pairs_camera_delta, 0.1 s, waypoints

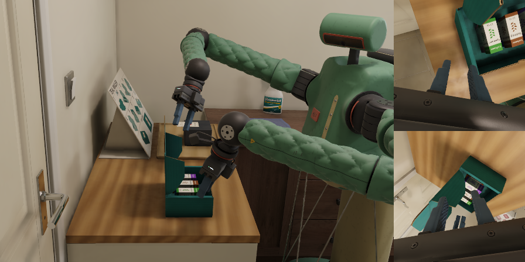R -52 -21 1426, -26 92 -31, 65 40 65, 40. L 21 162 1167, -36 80 47, 43 -30 85, 30. Camera 647, 4 -94 -33

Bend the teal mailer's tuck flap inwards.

R: position x=-3 y=-7 z=-6 rotation rx=+3.4 ry=+6.2 rz=-2.0 | L: position x=-2 y=+1 z=-5 rotation rx=+0.0 ry=+8.0 rz=+3.5
